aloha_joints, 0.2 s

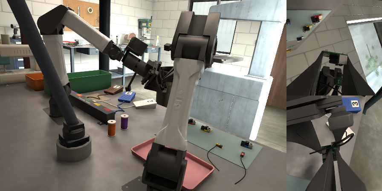R joints 24 28 73 57 49 80, 413 18 186, -2 72 -70, 74 48 47, 8. L joints 39 -5 128 -5 89 -33, 409 41 138, 68 -57 -46, 73 48 48, 37. Camera -216 -507 367, 66 68 -31, 73 -67 8
[0.689, -0.092, 2.236, -0.096, 1.560, -0.580, 0.49, 0.424, 0.487, 1.271, 1.003, 0.851, 1.394, 0.10]

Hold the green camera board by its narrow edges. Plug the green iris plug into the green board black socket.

[0.689, -0.092, 2.236, -0.096, 1.561, -0.580, 0.36, 0.424, 0.495, 1.267, 1.003, 0.851, 1.394, 0.00]
